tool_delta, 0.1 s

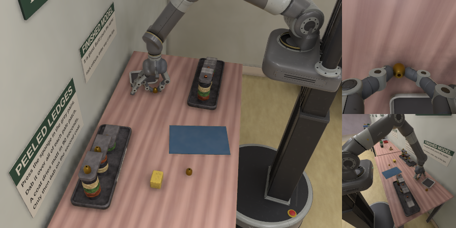R -57 999 1227, 0 100 0, -100 0 -9, 17, tips 0 -21 175, 30 109 169, 0 19 177, -30 106 172. Base. Camera 1027, 1 69 72, 100 -2 0

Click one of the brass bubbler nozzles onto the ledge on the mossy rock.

R497493475500500500485t500520491i500492505m500468485r500502497 B500500500
